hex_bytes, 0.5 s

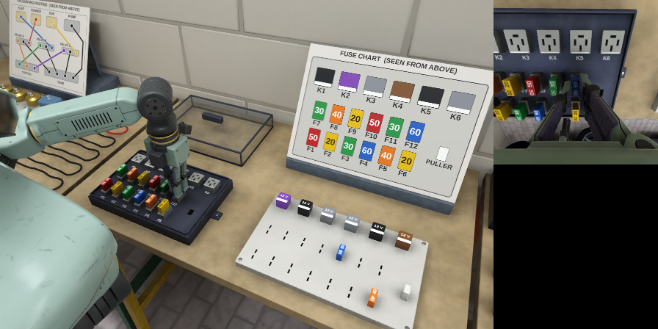R -202 623 647, 0 100 0, 89 0 -46, 11. Base. Camera 675, -3 65 76, 100 5 0

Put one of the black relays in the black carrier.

800800800800800800C83800800800
